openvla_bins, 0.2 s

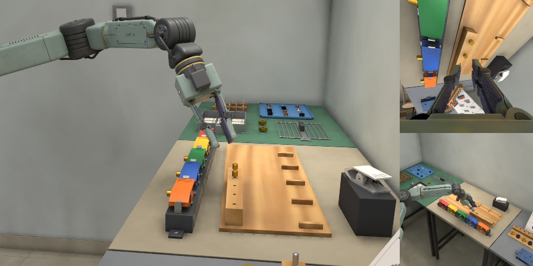R 44 7 898, 40 90 -17, 91 -37 18, 24. Base. Camera 350, 1 -97 -25

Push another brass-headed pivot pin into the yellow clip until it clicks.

138 137 123 121 89 150 51 128 128 128
